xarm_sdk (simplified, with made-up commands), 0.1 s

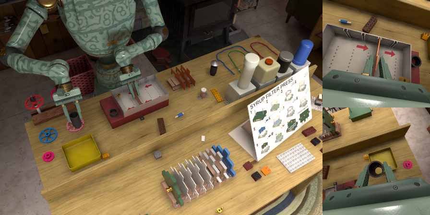R 522 -344 213, 59 -7 -80, -9 -100 2, 39. L 436 -19 101, 62 -1 -78, 0 -100 1, 18. Base. Camera 1328 -373 1185, -54 31 -78, 48 87 1
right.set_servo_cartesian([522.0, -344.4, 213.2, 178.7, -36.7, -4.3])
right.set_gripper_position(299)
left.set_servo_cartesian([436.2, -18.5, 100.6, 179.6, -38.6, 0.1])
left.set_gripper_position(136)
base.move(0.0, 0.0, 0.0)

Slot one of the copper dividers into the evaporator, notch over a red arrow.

right.set_servo_cartesian([521.8, -344.2, 213.6, 178.6, -36.8, -4.2])
right.set_gripper_position(222)
left.set_servo_cartesian([433.1, -18.3, 109.9, 179.6, -38.6, 0.2])
base.move(0.0, 0.1, 0.0)
